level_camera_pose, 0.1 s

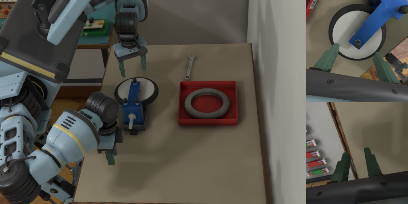R -225 1154 1064, 0 100 0, 10 0 99, 30. L -170 1148 1481, 0 100 0, -93 0 -37, 70. Base. Camera 1322, -6 66 75, 100 9 0
R444789516500600500510500599030 L457787620500600500407500463070 B500500500

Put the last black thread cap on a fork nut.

L459776626500600500407500462070
